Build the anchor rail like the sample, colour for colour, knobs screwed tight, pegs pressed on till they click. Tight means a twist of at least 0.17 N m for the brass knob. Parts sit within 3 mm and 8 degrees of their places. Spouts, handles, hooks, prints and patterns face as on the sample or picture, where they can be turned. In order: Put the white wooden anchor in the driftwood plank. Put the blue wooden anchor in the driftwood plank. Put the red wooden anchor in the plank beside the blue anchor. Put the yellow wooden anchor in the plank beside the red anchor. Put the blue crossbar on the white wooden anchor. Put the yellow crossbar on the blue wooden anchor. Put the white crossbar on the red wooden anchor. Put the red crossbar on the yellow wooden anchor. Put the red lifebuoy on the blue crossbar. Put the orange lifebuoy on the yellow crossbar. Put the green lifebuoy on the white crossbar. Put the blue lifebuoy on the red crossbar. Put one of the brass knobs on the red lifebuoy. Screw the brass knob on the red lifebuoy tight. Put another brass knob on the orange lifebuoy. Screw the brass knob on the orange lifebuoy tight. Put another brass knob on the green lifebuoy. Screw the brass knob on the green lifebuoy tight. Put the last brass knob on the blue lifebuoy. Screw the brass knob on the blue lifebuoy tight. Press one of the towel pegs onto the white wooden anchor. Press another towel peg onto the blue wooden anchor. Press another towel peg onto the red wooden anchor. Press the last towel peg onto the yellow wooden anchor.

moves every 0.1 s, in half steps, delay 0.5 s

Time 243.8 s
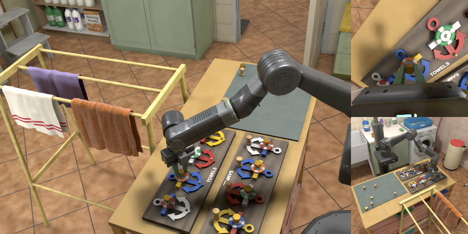C540 R476764481500600500592500538024e556659475

R504500501500614500500
R504500501500606500510
R504500501500568500507
hold
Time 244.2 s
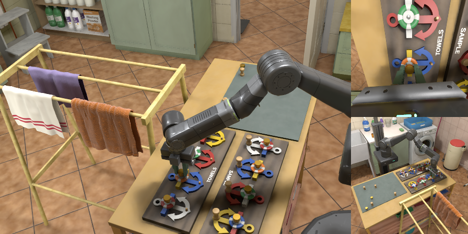C540 R476764481500600500590500456024e556659475

R502498501500504500500
hold
hold
hold
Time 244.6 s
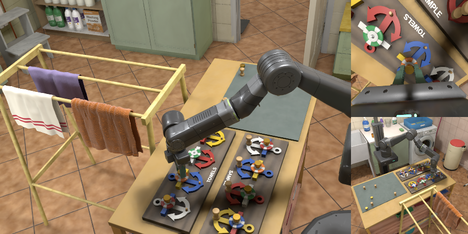C540 R476764481500600500532500405024e556659475

hold
hold
R502498501500452500500
R502498501500406500500
R502498501500388500500
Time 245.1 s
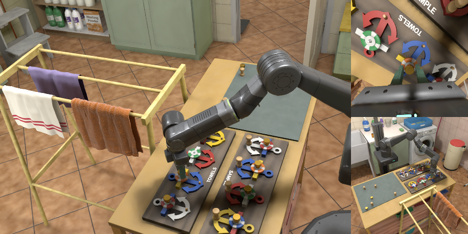C540 R476764481500600500528500404031e556659475

R504498501499386502500
R504498501499386502500
R502498501500386500500
R502498501500386500500
R502498501500386500500
